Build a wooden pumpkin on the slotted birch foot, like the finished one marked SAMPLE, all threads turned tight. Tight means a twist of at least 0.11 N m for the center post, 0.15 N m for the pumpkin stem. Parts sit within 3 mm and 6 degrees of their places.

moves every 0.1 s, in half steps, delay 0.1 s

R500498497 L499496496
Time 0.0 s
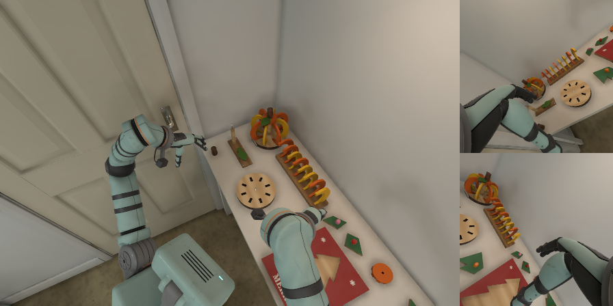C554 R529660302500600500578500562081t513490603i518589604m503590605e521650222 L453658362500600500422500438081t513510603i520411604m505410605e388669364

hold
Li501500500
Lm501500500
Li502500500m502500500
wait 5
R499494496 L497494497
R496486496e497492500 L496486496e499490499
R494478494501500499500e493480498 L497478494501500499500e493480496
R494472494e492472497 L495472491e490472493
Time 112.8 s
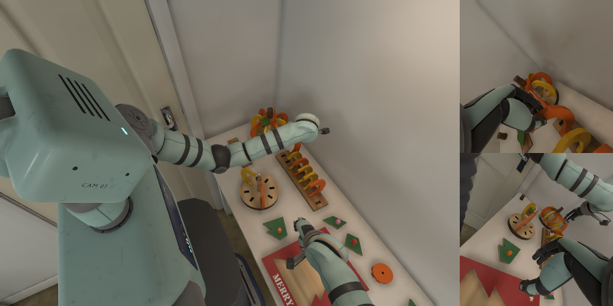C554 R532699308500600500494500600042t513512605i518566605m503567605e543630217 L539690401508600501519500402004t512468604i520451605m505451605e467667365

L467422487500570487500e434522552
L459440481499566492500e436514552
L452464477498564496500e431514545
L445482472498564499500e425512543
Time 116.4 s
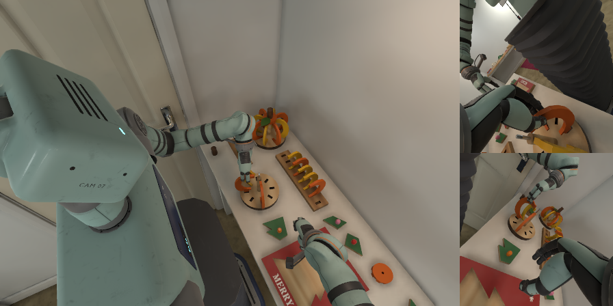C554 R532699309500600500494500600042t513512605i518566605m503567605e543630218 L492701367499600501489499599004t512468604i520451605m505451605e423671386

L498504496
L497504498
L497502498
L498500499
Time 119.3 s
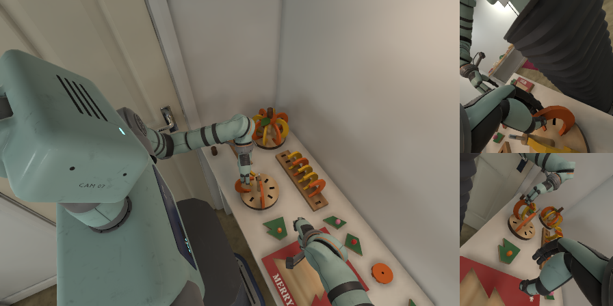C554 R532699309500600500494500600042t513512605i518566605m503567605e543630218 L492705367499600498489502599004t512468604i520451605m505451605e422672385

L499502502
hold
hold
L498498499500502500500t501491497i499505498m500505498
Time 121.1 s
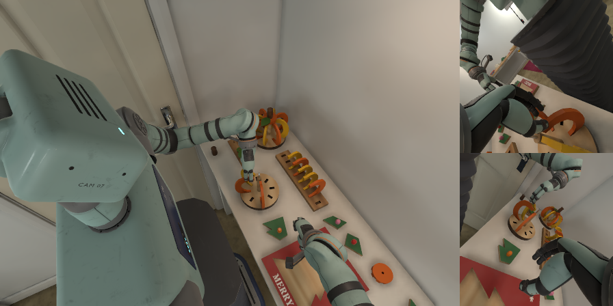C554 R532699309500600499494501600042t513512605i518566605m503567605e543630218 L499696366499600497487503599015t512474604i520447605m505447605e433668388

L617482480503482500500e603492476
L622504484504480498500e601494459
L621516485502478497500e596490448
L620522487502478497500
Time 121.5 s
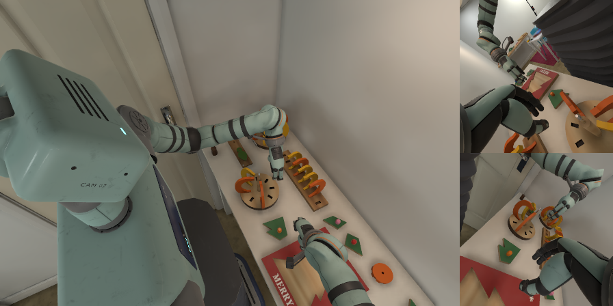C554 R532699309500600499494501600042t513512605i518566605m503567605e543630218 L526695363499600498473501596015t512474604i520447605m505447605e455666381

L618520486502480497500
L612514486504484498500
L591508490e582440480
L565506495502496497500e560446489
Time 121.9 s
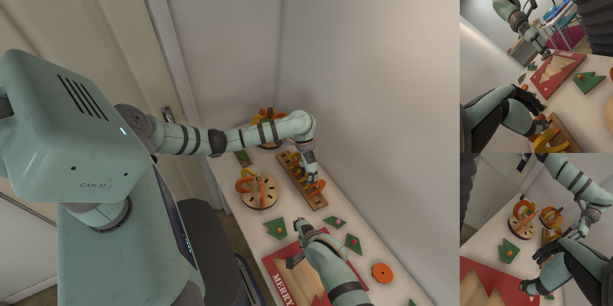C554 R532699309500600500494500600042t513512605i518566605m503567605e543630218 L552699360498600499462500592015t512474604i520447605m505447605e476655374

L533502500e531470489
Le509490495
hold
hold
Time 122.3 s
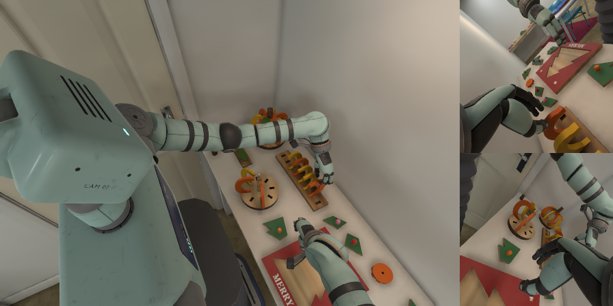C554 R532699308500600500494500600042t513512605i518566605m503567605e543630217 L558700360499600500460500592015t512474604i520447605m505447605e480651373

hold
hold
hold
L497498500
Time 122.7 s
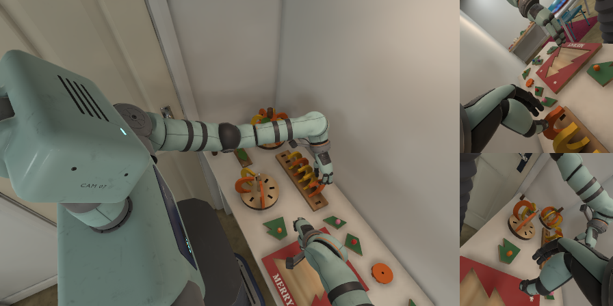C554 R532699309500600500494500600042t513512605i518566605m503567605e543630217 L558700360499600500460500592015t512474604i520447605m505447605e480651373

hold
hold
L496508499
L496520499
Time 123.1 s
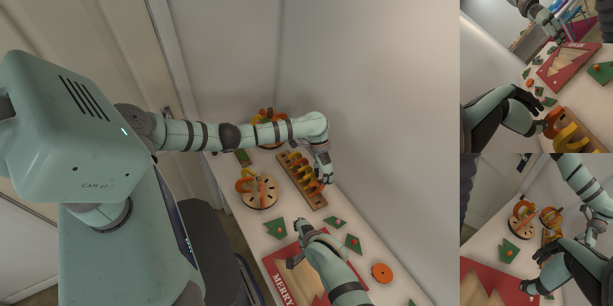C554 R532699309500600500494500600042t513512605i518566605m503567605e543630217 L558701360499600500460500592015t512474604i520447605m505447605e480651372

L496522499501500498500
L497520500t500498500i500502500m500502500
L497512500t500496500i500504500m500504500
Lt500496500i500504500m500504500
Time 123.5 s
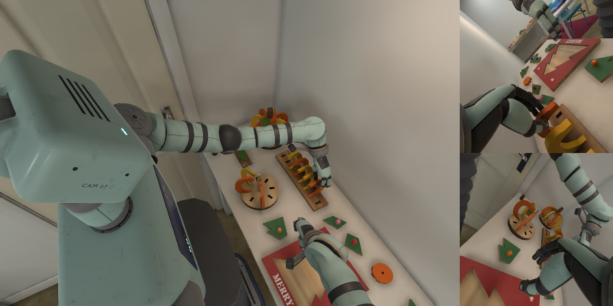C554 R532699309500600500494500600042t513512605i518566605m503567605e543630217 L558706360500600500460500592012t513473604i520448605m505448605e480652371

Lt500496500i500504500m500504500
Lt500496500i500504500m500504500
Lt500501500i500505500m500505500
Lt500498499i500501499m500501499
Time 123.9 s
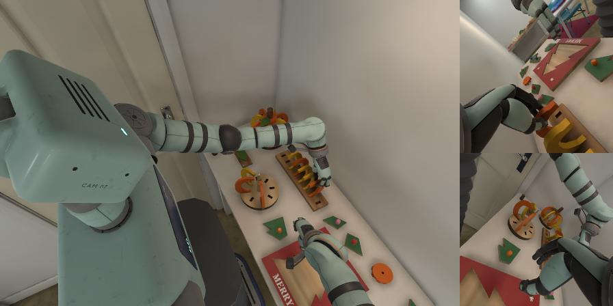C554 R532699309500600500494500600042t513512605i518566605m503567605e543630217 L558706360500600500460500592006t512471605i520452606m505452606e480652371

Lt501492497i499502498m500502498
Lt502486495i499503498m500502498
Lm500504498
L496492499t501489497
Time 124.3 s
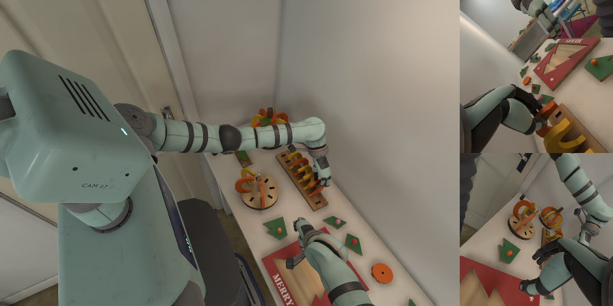C554 R532699309500600500494500600042t513512605i518566605m503567605e543630217 L558706360500600500460500592005t513469604i520452605m505452605e480652371

L496474499t501490497i499505498
L494460498499498502500
L473464489496488505500
L446478481495474509500
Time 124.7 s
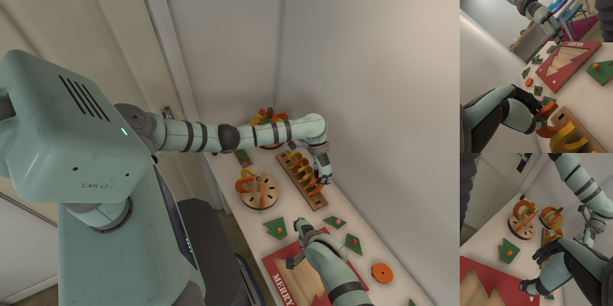C554 R532699308500600500494500600042t513512605i518566605m503567605e543630217 L556700359498600499457500590005t513469604i520452605m505452605e476655373

L416490477494456511500
L394496483494440508500
L388498514498430503500e357572507
L391500549501422498500e356556499
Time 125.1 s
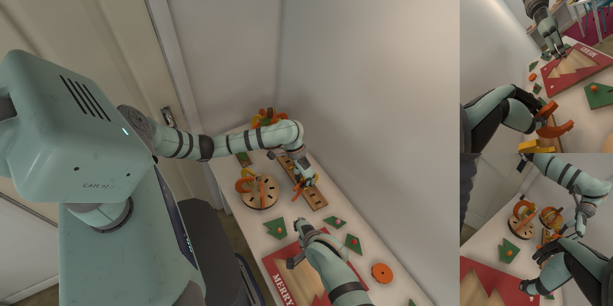C554 R532699309500600500494500600042t513512605i518566605m503567605e543630217 L535699357495600495423499564005t513469604i520452605m505452605e450671376

L400500576505418497500e365540491
L408500588508420499500e382528481
L412498583507428501500e399518477
L415498573507440501500e413510475
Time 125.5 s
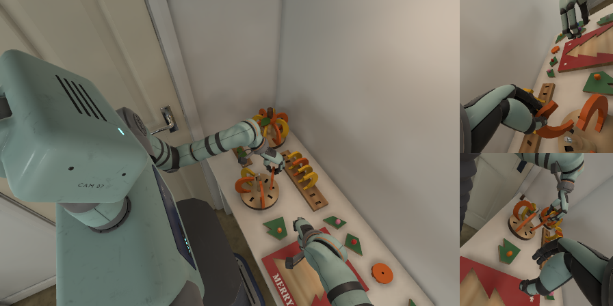C554 R532699309500600500494500600042t513512605i518566605m503567605e543630218 L514699374499600498400499510005t513469604i520452605m505452605e423678372

L436506549504460501500
L462512526502480501500
L481510511502492501500
hold
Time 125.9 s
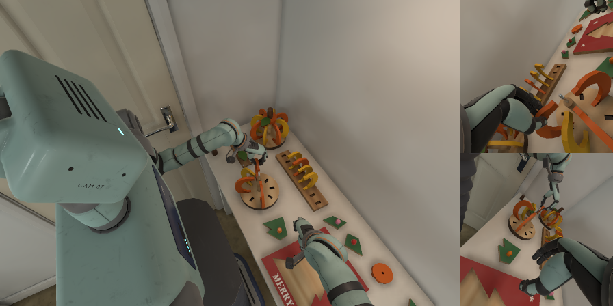C554 R532699309500600500494500600042t513512605i518566605m503567605e543630218 L504701381499600500401499490005t513469604i520452605m505452605e413679369

hold
hold
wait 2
L499498502
L501502506
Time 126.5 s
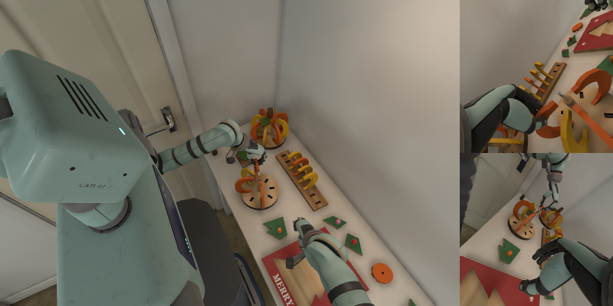C554 R532699309500600500494500600042t513512605i518566605m503567605e543630218 L504701381499600500401499490005t513469604i520452605m505452605e413679369

L502504507
hold
hold
L498498499
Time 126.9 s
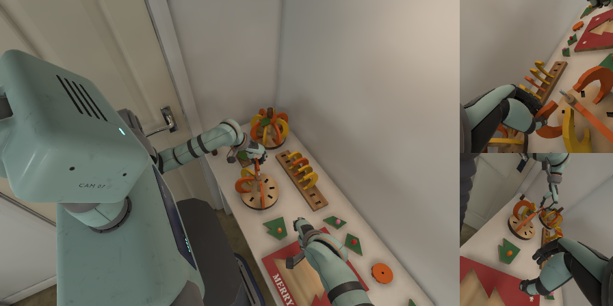C554 R532699309500600499494500600042t513512605i518566605m503567605e543630218 L505702383499600500401499490005t513469604i520452605m505452605e413679369

L498500499
L498502499
hold
L498502499
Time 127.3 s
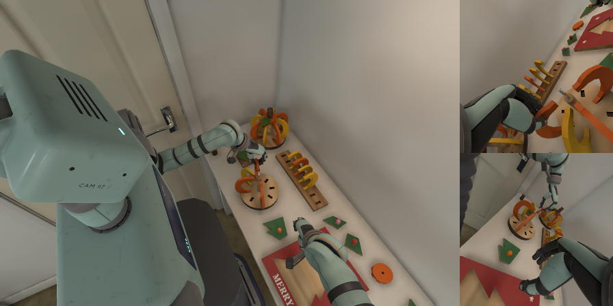C554 R532699309500600500494500600042t513512605i518566605m503567605e543630218 L505703383499600500401499490005t513469604i520452605m505452605e413679369

L497504498
L495506496501502498500
L495506496502504497500
L497506495505506497500
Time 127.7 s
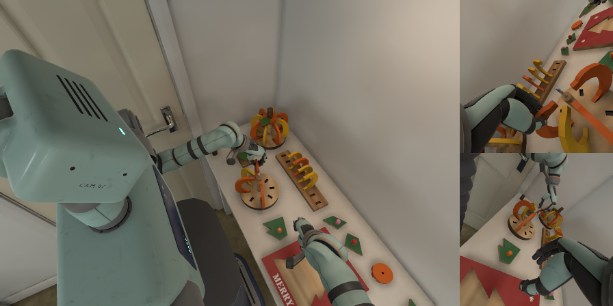C554 R532699309500600500494500600042t513512605i518566605m503567605e543630218 L505704382500600501400500491005t513469604i520452605m505452605e412679369

L497506495504506498500
hold
hold
Lt500491497i499504499
Lt500496499i500502500m500502499
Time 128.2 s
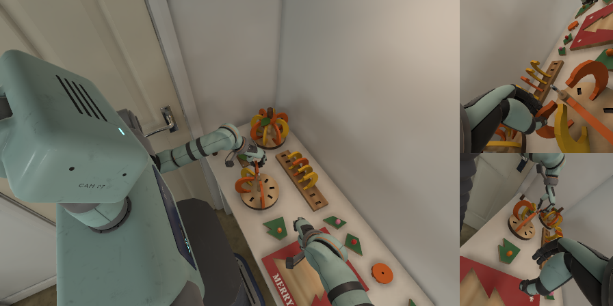C554 R532699309500600500494500600042t513512605i518566605m503567605e543630218 L504706382501600502400501494005t513469604i520452605m505452605e411679369

Lt500501500i500499500m500499500
Lt500501500
Lt500502500i500498500m500498500
Lt500502500i500498500m500498500
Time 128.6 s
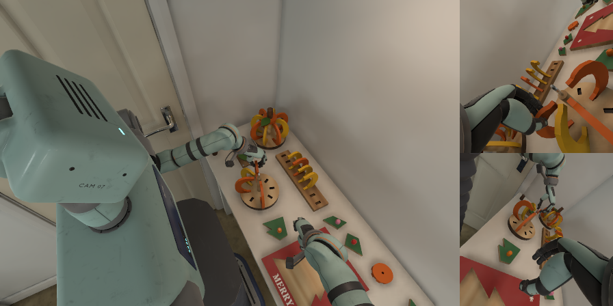C554 R532699309500600500494500600042t513512605i518566605m503567605e543630218 L504706382501600502400501494010t513472604i520450605m506450605e411679369

Lt500502500i500497500m500497500
Lt500502500i500498500
Lt500502500i500498500m500498500
L498486499
L498472499
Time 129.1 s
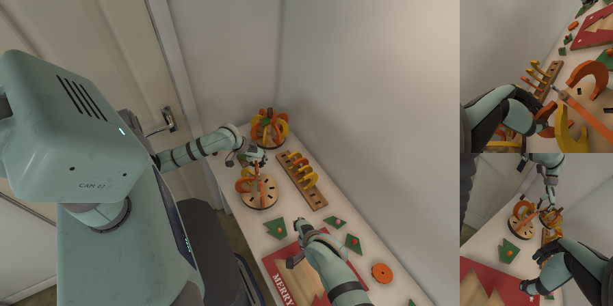C554 R532699309500600500494500600042t513512605i518566605m503567605e543630218 L505705382501600502400501494014t512474604i520447605m506447605e411678369

L508470503500488500500t500501500
L521478506500474500500
L535484510500456500500
L547488511500438500500e568514459
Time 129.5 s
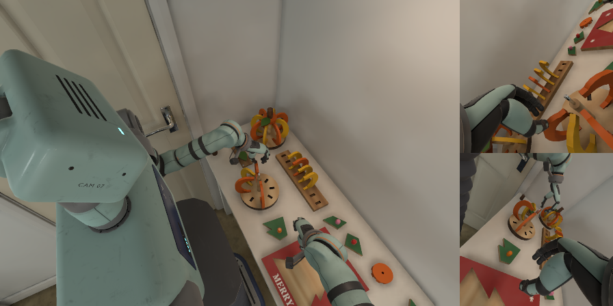C554 R532699309500600499494501600042t513512605i518566605m503567605e543630218 L509700383500600502403501474015t512475604i520447605m506447605e419680365

L551490512500426500500e572504483
L551492512500422500500e574494502
L549494515500420500500e581488507
L546492516501420498500e586484504
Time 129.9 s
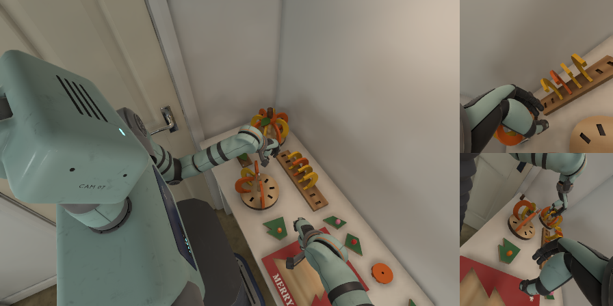C554 R532699309500600500494500600042t513512605i518566605m503567605e543630218 L521699387499600501434500425015t512475604i520447605m506447605e435680364

L540492514501430498500e580482499
L532496508501442498500e568482495
L532498508501442498500e570478486
L539500512500436497500e583472469
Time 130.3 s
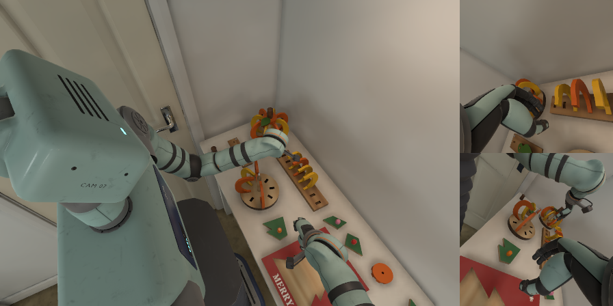C554 R532699309500600500494500600042t513512605i518566605m503567605e543630218 L529699389499600501478501402015t512475604i520447605m506447605e452675362

L546500513500430497500e598458460
L553504511498428499500e605440476
L549502508500440500500e592434499
L538500507501456498500e571440507
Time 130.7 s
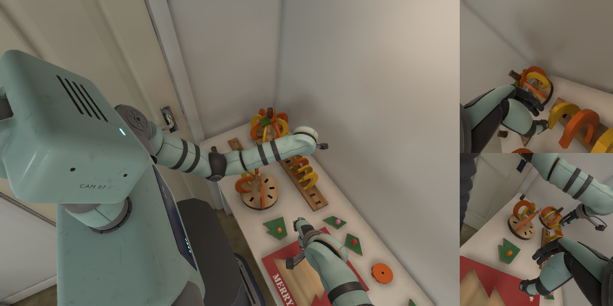C554 R532699308500600500494500600042t513512605i518566605m503567605e543630218 L541700392499600500529500404015t512475604i520447605m506447605e474664357

L521498506501474498500
L503496502500490497500
hold
hold
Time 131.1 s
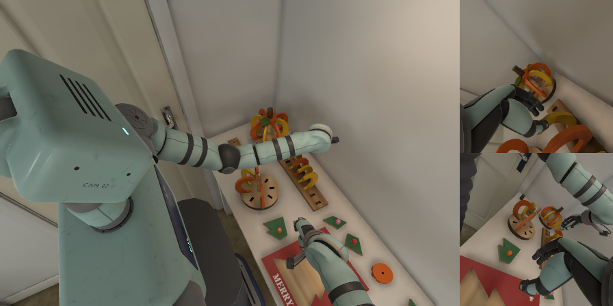C554 R532699308500600500494500600042t513512605i518566605m503567605e543630217 L544700393500600500541500409015t512475604i520447605m506447605e479659358

L497508500
L499520502
L499524502
L497522500t500498500i500502500m500502500
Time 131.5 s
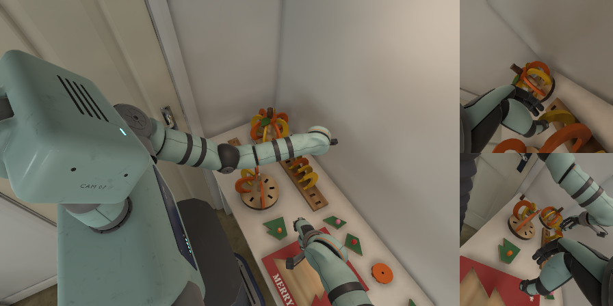C554 R532699308500600500494500600042t513512605i518566605m503567605e543630218 L544704393500600500540500408015t512475604i520447605m506447605e479659358

L494512501t500496500i500504500m500505500
hold
L497496500t500496500i500504500m500505500
Lt500496500i500504500m500505500
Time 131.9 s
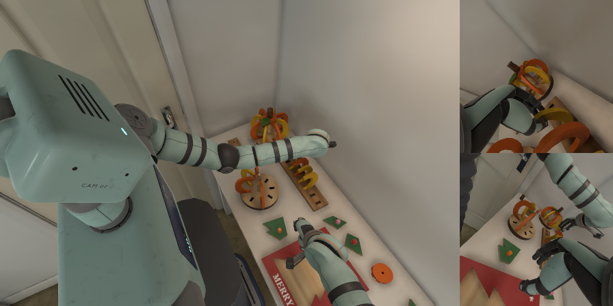C554 R532699308500600500494500600042t513512605i518566605m503567605e543630217 L543706393500600500540500408008t512471604i520451605m506451605e478659359

Lt500501500i500505500m500501500
Lt500498499i499501499m500501499
Lt501492498i499501499m499503498
Lt502487496i499502499m499505498
